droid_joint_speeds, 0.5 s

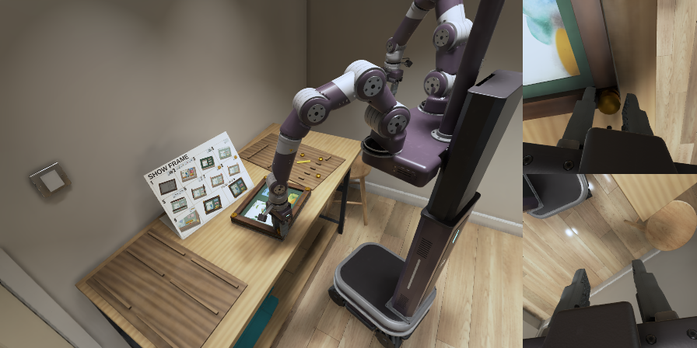R joints 18 7 9 133 1 30 -98, 314 -267 317, 1 0 -100, 98 -18 1, 50. L joints 63 36 60 67 0 17 -154, 226 513 61, 0 0 -100, -100 2 0, 33. Torso joints 832. Base. Camera -336 969 870, 65 -46 -60, -63 -77 -9

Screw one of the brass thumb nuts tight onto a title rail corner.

[0.00, 0.00, 0.00, 0.00, 0.00, 0.00, 0.00, 0.46, 0.00, 0.01, -0.02, 0.03, 0.02, -0.02, 1.95, 0.65, 0.000, 0.000, 0.000, 0.000]
